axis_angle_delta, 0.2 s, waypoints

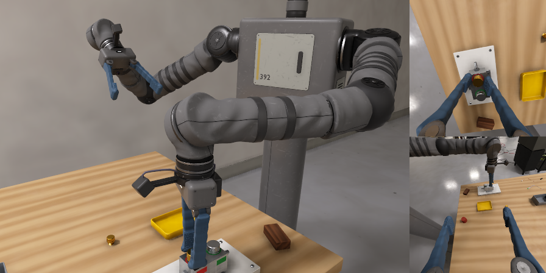R 426 -290 298, 22 78 -58, 97 -26 1, 124. L 658 75 74, 0 0 -100, -60 -80 0, 32. Camera 1063 367 466, -79 -53 -32, -56 83 2

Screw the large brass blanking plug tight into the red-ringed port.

left position: 0.0 0.0 0.0; rotation: -0.02 -0.04 -1.00 0.2; gripper: 0.0
